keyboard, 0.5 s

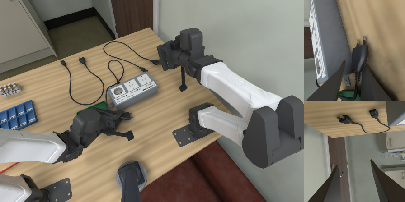R 61 504 517, -46 43 78, -84 9 -54, 53. L -123 605 304, 29 53 79, -18 85 -50, 30. Camera 631, 0 85 53, 100 0 0

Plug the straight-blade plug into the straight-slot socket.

R> a17 f24 w34 k17 q5 l16 x21 L> a3 r1 s8 k1 j1
